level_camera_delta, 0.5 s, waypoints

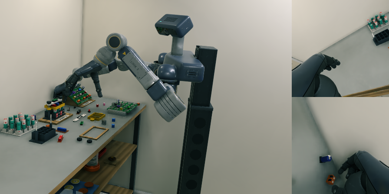R -512 611 1994, -2 93 37, -100 0 -6, 16, tips 15 25 124, 15 69 125, 6 43 74, -10 40 66, -21 39 60. L -208 320 1171, 0 100 0, 100 0 -5, 96, tips 15 12 123, 21 -106 124, 4 -106 125, -13 -107 122, -28 -104 102. Base. Camera 650, 2 26 97, 100 -9 0

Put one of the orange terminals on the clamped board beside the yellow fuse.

R500519500501500500499t500500500i500500500m500500500r500500500l500500500 L501500500500500500500 B500500500
